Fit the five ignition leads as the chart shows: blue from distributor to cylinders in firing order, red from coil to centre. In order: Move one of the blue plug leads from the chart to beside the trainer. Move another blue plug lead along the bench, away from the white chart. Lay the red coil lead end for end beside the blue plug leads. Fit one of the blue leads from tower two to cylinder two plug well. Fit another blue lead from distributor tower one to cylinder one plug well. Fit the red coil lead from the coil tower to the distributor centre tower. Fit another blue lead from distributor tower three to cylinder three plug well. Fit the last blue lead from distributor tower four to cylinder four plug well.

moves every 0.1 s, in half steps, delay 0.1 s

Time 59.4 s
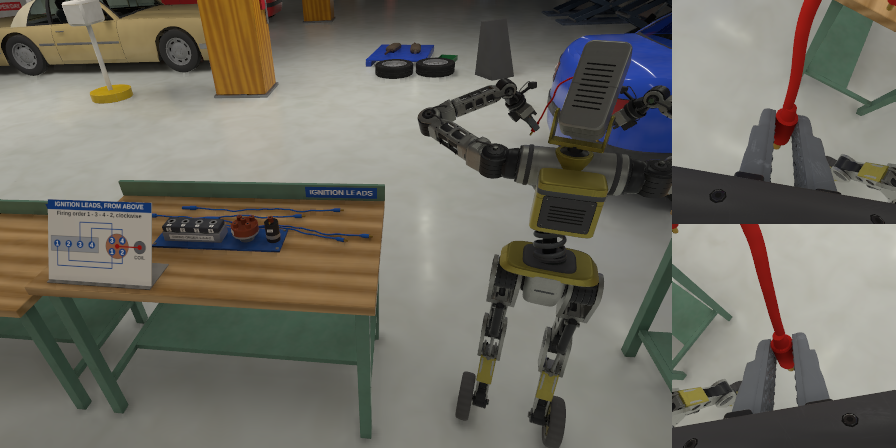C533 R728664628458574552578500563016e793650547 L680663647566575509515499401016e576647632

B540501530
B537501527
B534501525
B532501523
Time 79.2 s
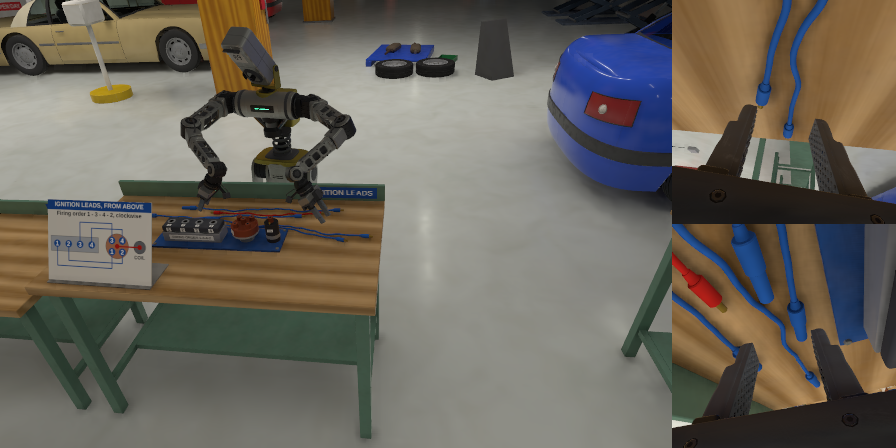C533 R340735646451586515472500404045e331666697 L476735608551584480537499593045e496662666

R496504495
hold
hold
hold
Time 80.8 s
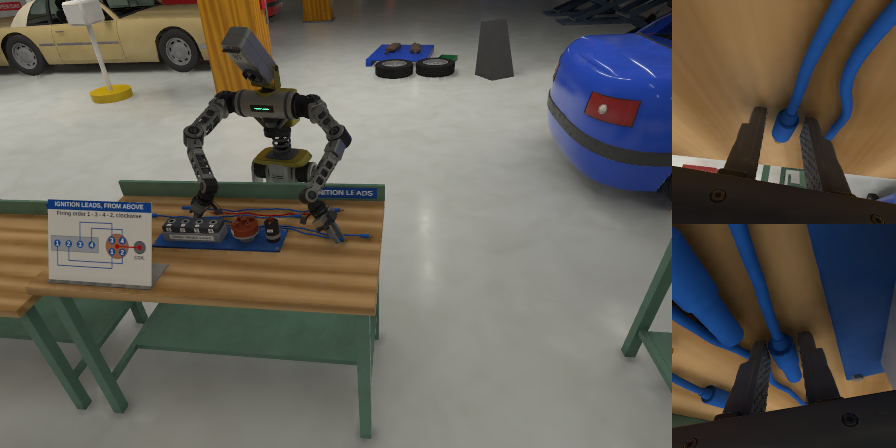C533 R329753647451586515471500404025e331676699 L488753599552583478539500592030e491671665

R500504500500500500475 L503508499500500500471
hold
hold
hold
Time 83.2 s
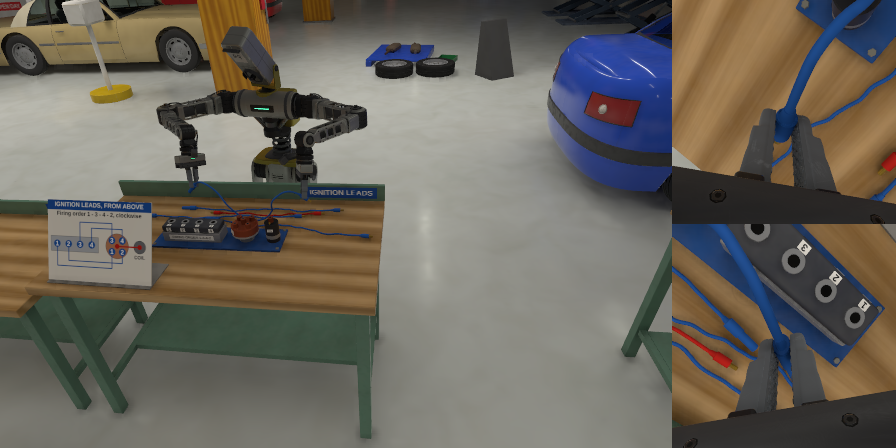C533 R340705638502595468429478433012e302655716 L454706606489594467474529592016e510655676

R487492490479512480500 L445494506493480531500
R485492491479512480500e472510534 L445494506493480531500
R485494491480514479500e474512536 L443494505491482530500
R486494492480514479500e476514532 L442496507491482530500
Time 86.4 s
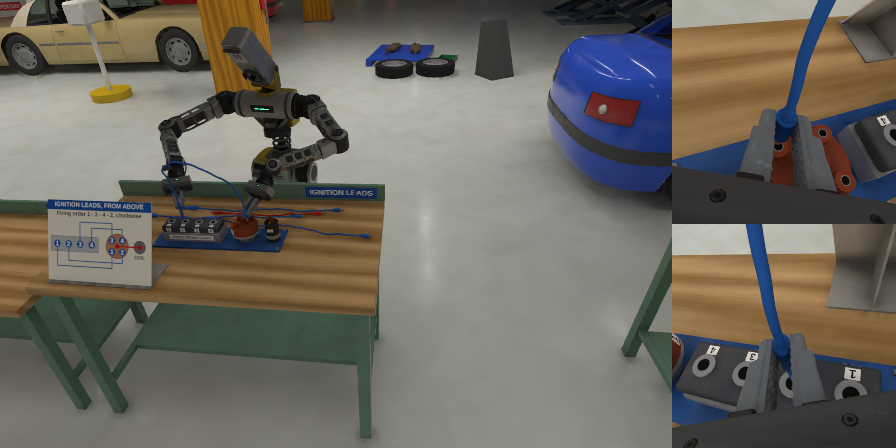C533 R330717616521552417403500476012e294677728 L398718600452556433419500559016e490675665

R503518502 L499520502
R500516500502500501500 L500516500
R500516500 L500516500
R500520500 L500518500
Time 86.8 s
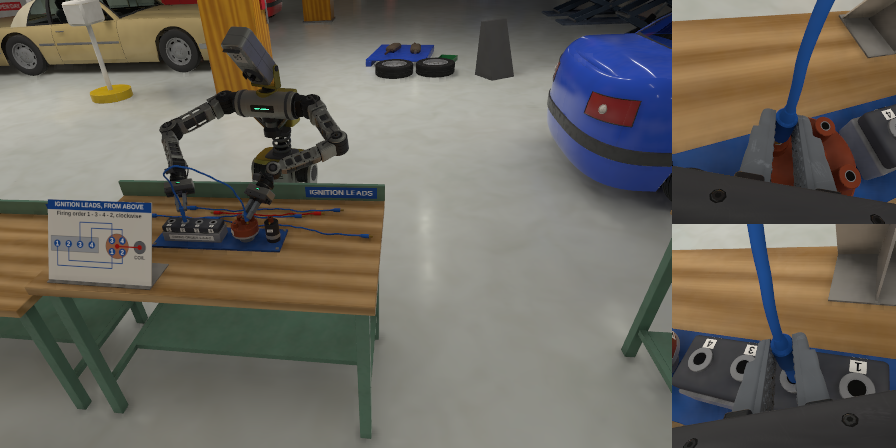C533 R331720616521552417403500476016e295679728 L398722600451556433419501559016e490677665

R500526500 L500522500503500499500
L500518500
R499526497
hold
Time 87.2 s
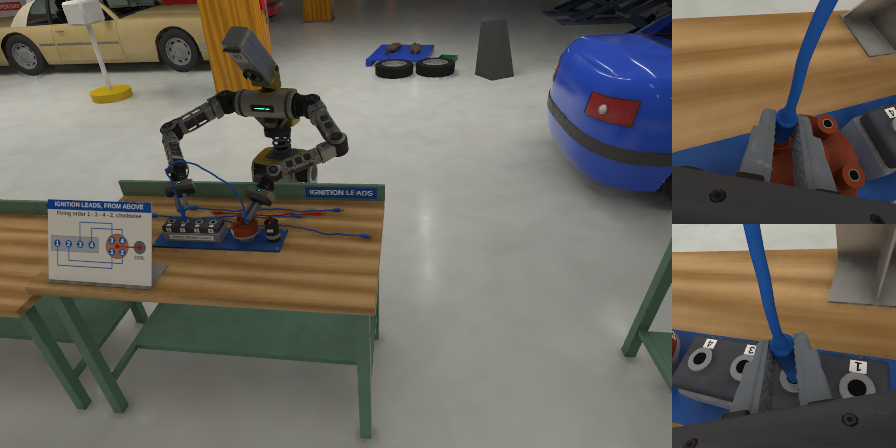C533 R331720616521550416403500476018e295680729 L398723600451555432419500559016e489679665

hold
hold
hold
R501514498
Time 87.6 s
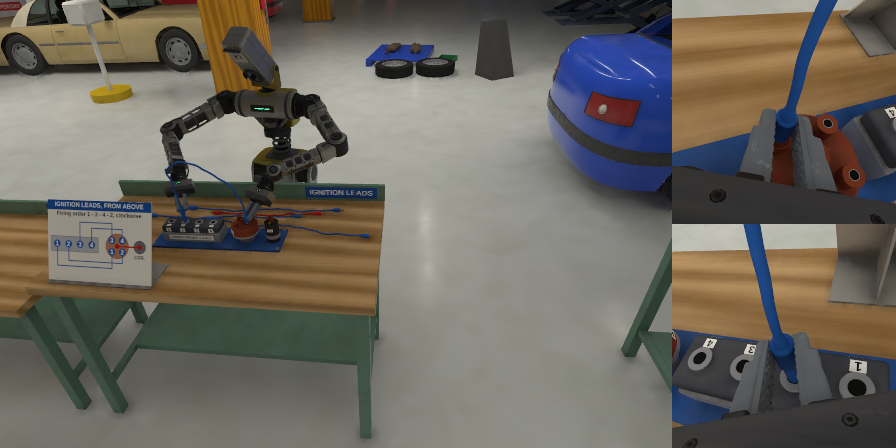C533 R331720616521551416403500476018e295680729 L398723600451555432419500559016e489679665

R500504500
R500502500
R502500501500500500500
R499498502
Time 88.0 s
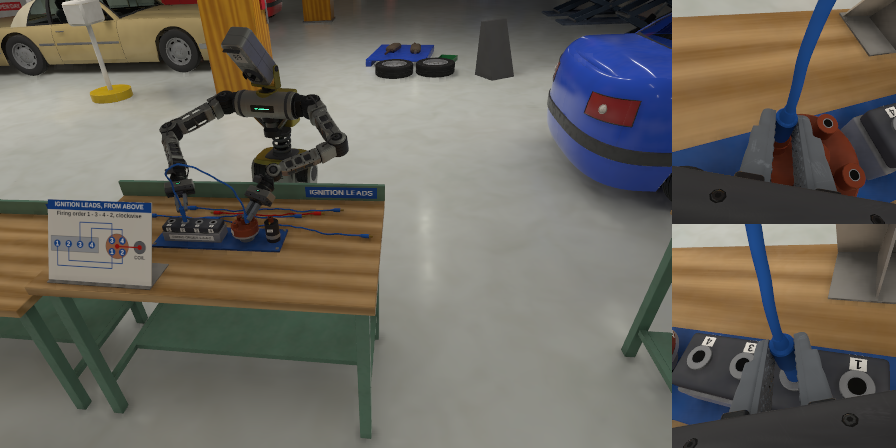C533 R331720616520552417403500476018e295680728 L398724600451555433419500559016e489679665

R497500501
R497500498
hold
R498500496
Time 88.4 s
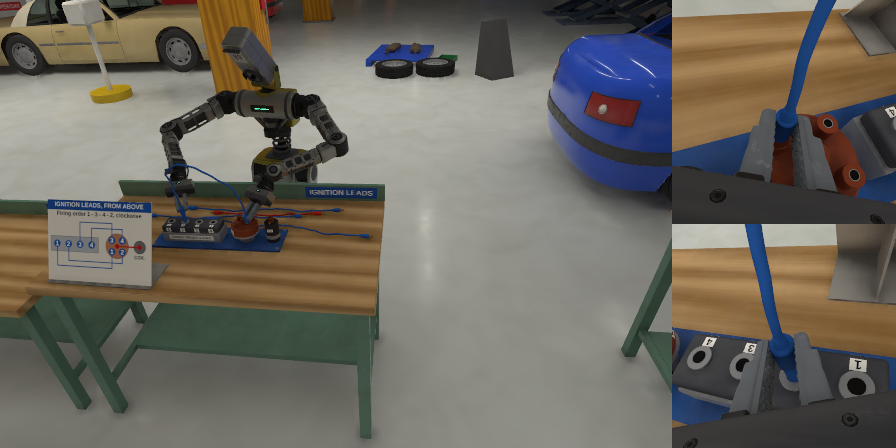C533 R331720616521552417403500476018e295680729 L398724600451555433419500559016e489679665

R499500495
R502500497
R504500498
hold
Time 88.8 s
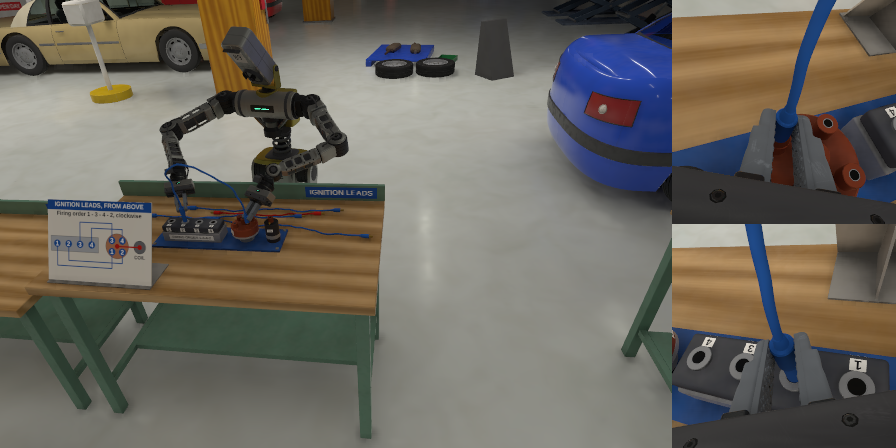C533 R331720616520552417403500476018e295680728 L398724600451555433419500559016e489679665

R504502500
R502506501
R498510499
R498514499
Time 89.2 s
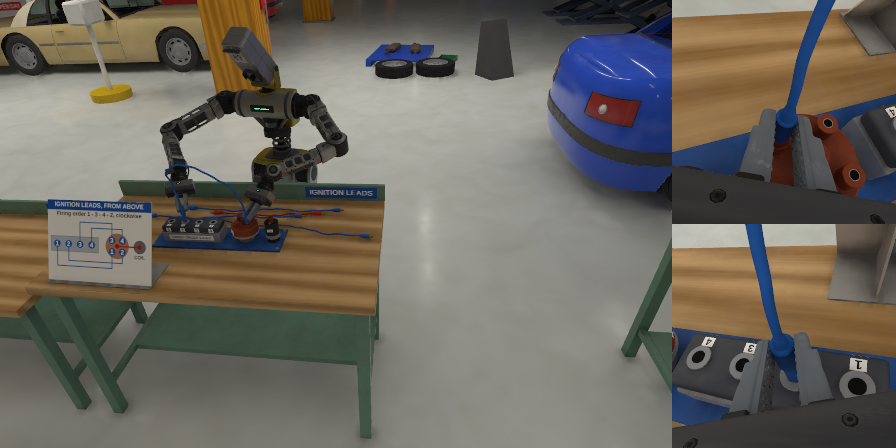C533 R331721616520552417403500476018e295680729 L398724600451556433419500559016e489679665

R500514500
R501510498
hold
hold
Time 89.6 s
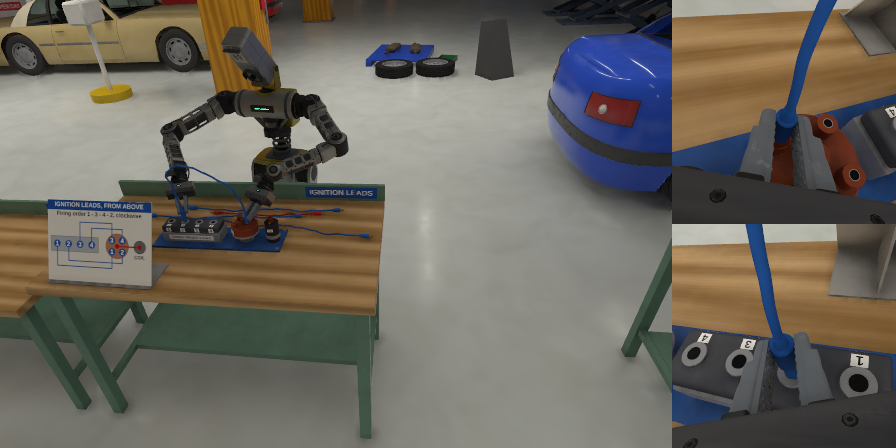C533 R331723616520552417403500476018e296681728 L398724600451555433419500559016e489679665

R500514500 L500514500
R500526500 L498518499
R501534498 L498524499504500498500
R501536498e506506494 L499526497
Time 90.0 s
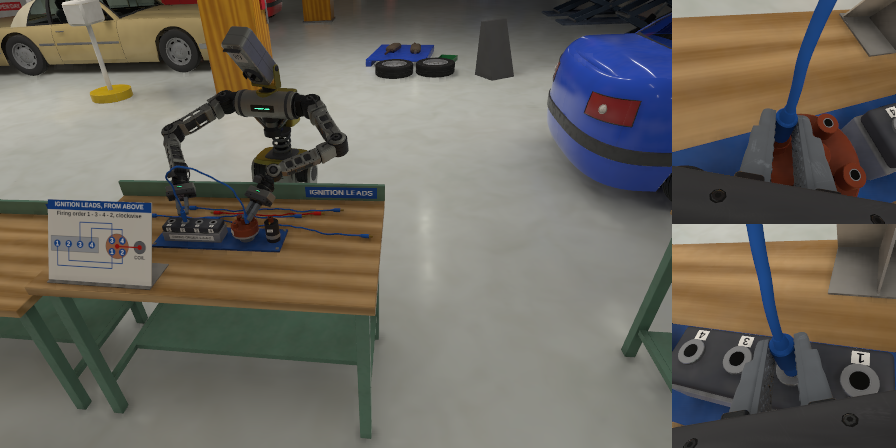C533 R331725616520551416403499476018e296682729 L398724600451555432419500559016e489679666

R501540498e507504492 L499530497
R500548496507500500500e510510492 L499534497
R500548496 L498536496
R502542497506500501500 L498534496
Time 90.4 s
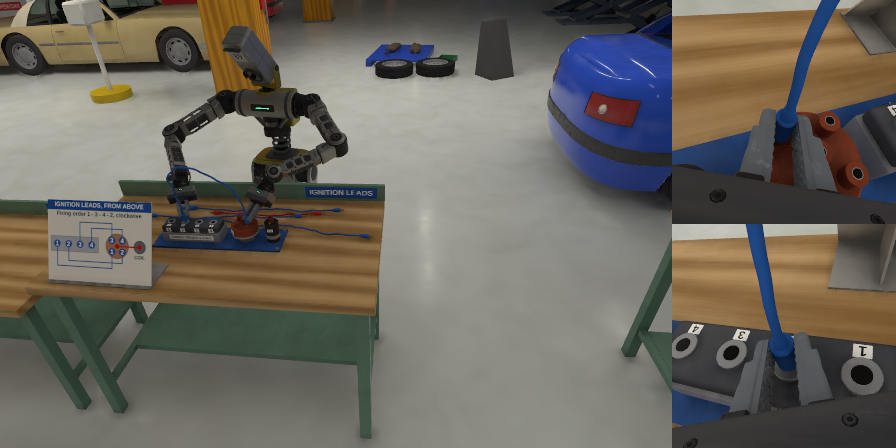C533 R331729616520551417403500476018e297683728 L398725600451555432419500559016e489680666

R502534497
L498530496
R502528497 L498524496
R501520498504500500500 L499518497
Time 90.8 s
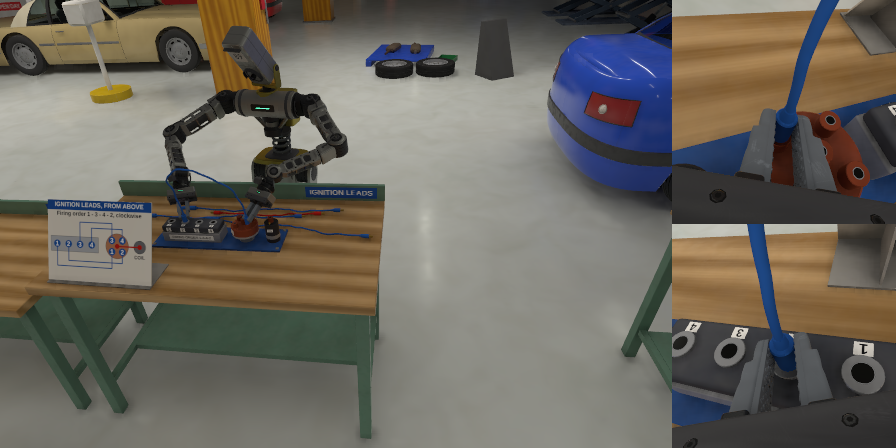C533 R331729616520551416403500476018e297684728 L398725600451554432419500559016e489680666

R501514498 L498512499504500498500
R501508498503500499500 L498506499
R501504498 L498502499e499490497
R501500498 L498498499e499490497
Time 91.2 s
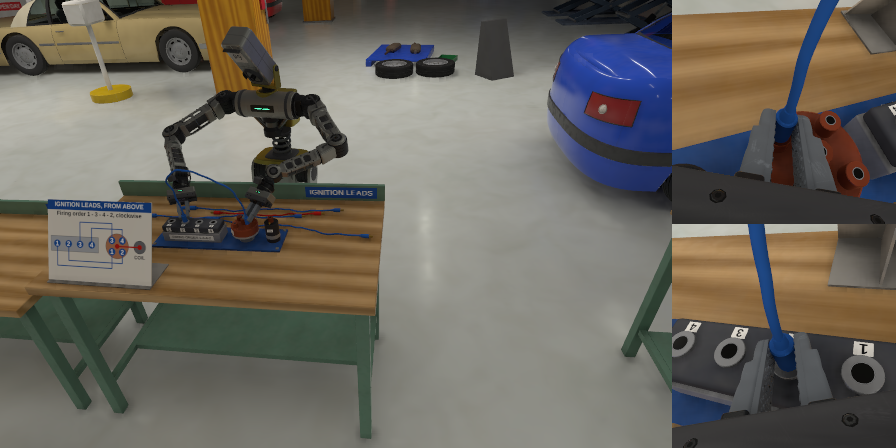C533 R331729616520552417403500476018e297684728 L398725600451555432419500559016e489680666

L500498500500500500500e501492498
R501500498500500500500 Le498498499
hold
hold
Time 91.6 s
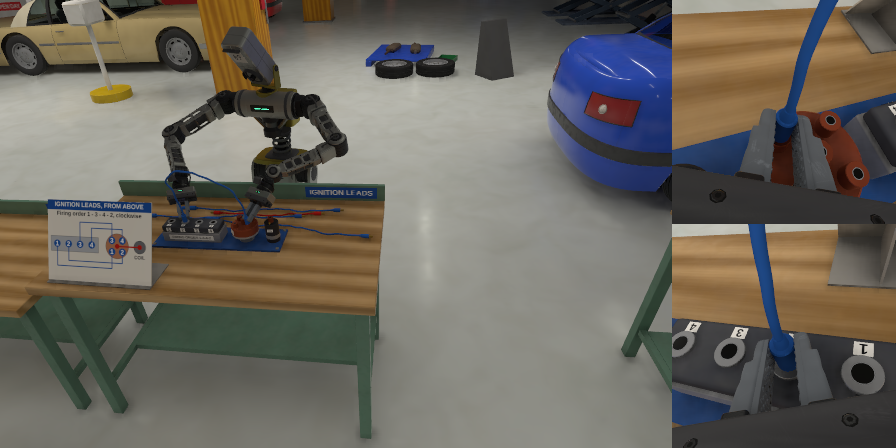C533 R331729616520552417403500476018e297684728 L398725600451556433419500559016e489679665

hold
R500500500500500500510 L500498500500500500510
hold
hold
hold
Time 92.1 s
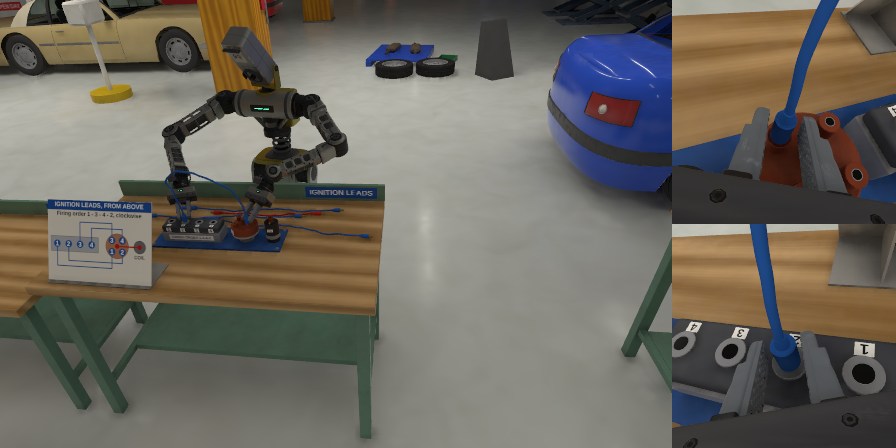C533 R331729616520552417403500476028e297684728 L398724600451555432419500559026e489679665

R499498502 L503500502
R495486520 L513486517
R489470540 L524468533
R487462548 L535452547
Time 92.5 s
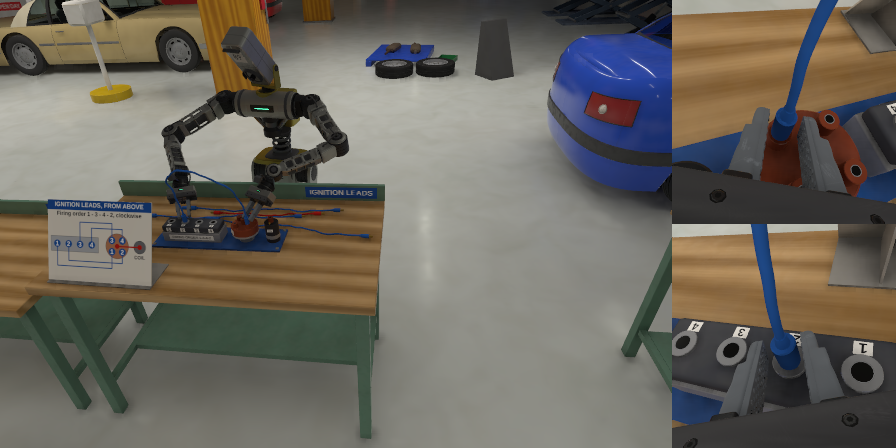C533 R331728618520552417403500476028e296683730 L399723602451556433419500559026e491678666

R488462547 L541444555
R492466544502498501500 L546440559e558462528
R496470542504496505500 L547444557501502498500
R501480533508492510500 L550462545504504493500
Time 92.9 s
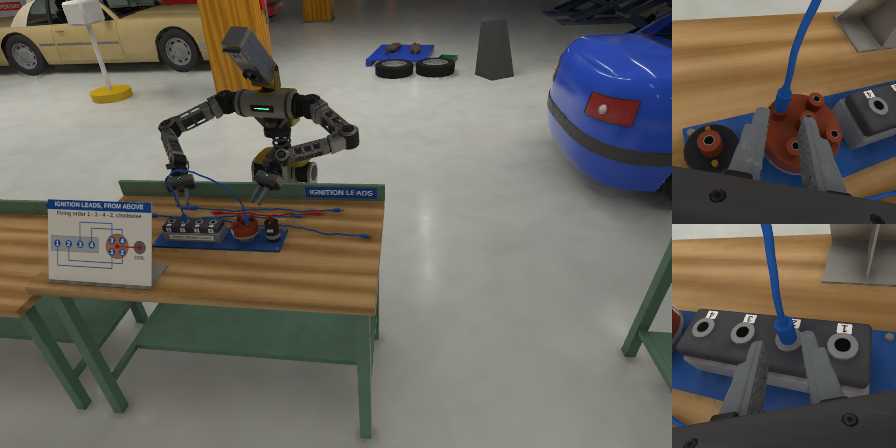C533 R328719628520552417403500476028e289679740 L408711613451555432419500559026e503672671

R509494524513490513503 L554482526506508487503
R516502517517488515500e498472487 L559502508506510483500
R519506514518488516500e503470476 L560516497508512479500
R521510512521486520500e508478472 L562524491509514477500
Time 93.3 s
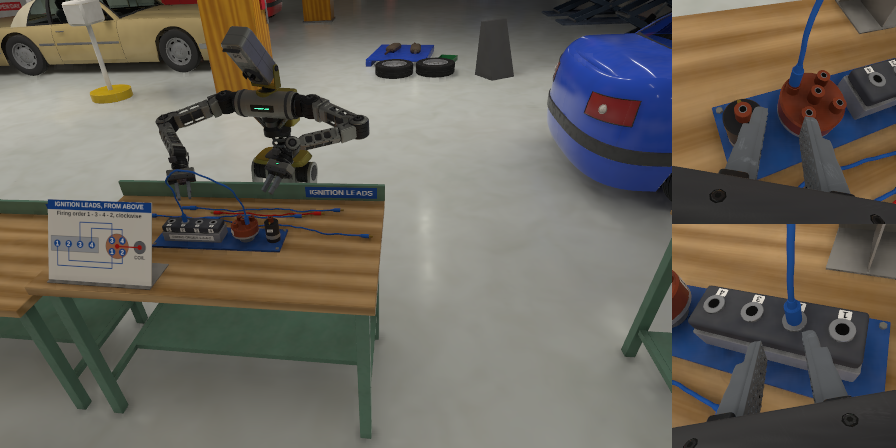C533 R330717634521561424405493469031e287674741 L420706620453562437422505563029e513666679

R522514511523484521500e511486470 L562526486510514476504
R524516507523484521500e516486463 L563528485510514476500
R524518507523484523504e520482456 L562528486508514475500
R524518507523484523500 L564528487508514475500
